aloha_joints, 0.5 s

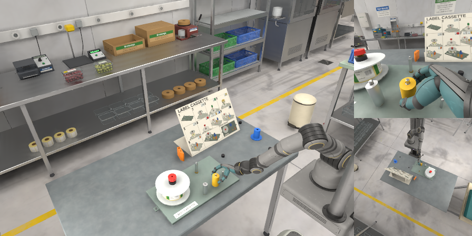R joints -84 43 -37 120 12 -28 84, 413 384 64, 16 73 -67, 98 -21 1, 44, tips 12 10 105, 18 67 105, 3 67 105. Torso joints 581. Base. Camera -258 1069 1062, 69 -47 -55, -59 -81 -4
[-1.473, 0.744, -0.640, 2.093, 0.205, -0.497, 1.462, 0.55, 0.012, 0.010, 0.105, 0.018, 0.067, 0.105, 0.003, 0.067, 0.105, 0.581, 0.000, 0.000, 0.000]

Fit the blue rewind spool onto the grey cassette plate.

[-1.485, 0.552, -0.743, 2.239, 0.184, -0.461, 1.389, 0.56, 0.013, 0.010, 0.105, 0.018, 0.068, 0.105, 0.003, 0.068, 0.105, 0.581, 0.000, 0.000, 0.000]
